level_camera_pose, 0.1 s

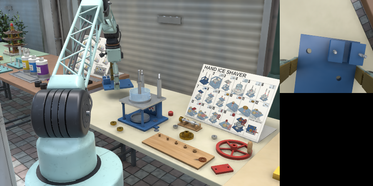R -175 603 1818, 1 100 2, -22 -2 98, 149. Base. Camera 686, -1 35 94, 100 3 0
R456651704501600502478498598149 B500500500

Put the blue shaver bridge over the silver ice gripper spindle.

R462640694500600500457500590140
